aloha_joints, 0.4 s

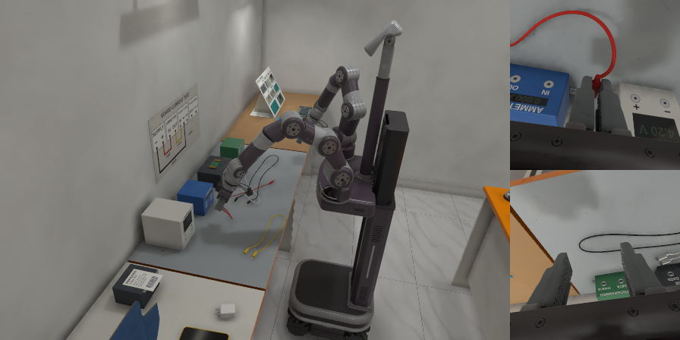R joints 49 -16 33 131 53 24 -97, 291 -346 961, 43 0 -90, 0 100 0, 60. L joints 20 26 24 90 23 22 -41, 536 326 911, 38 -2 -93, 2 100 -2, 10. Torso joints 656. Base. Camera 71 1585 1869, 21 -84 -50, -97 -25 2
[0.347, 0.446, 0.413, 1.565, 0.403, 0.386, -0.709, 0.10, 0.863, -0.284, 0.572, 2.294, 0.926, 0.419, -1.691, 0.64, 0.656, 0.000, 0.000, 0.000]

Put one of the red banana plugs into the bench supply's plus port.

[0.379, 0.626, 0.381, 1.406, 0.360, 0.402, -0.686, 0.00, 0.863, -0.284, 0.572, 2.294, 0.926, 0.417, -1.690, 0.64, 0.656, 0.000, 0.000, 0.000]
